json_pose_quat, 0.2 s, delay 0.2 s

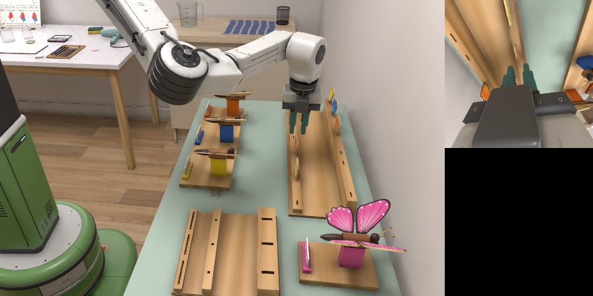R 812 -38 112, 1 8 -100, -99 11 0, 20. Base. Camera 630 -910 638, -2 83 -56, 100 2 -2
{"arm": {"position": [0.812, -0.038, 0.112], "rotation": [0.029, -0.665, 0.746, 0.026], "gripper": 0.020}, "base": [0.000, 0.000, 0.000]}

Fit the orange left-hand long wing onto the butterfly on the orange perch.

{"arm": {"position": [0.812, -0.035, 0.079]}}
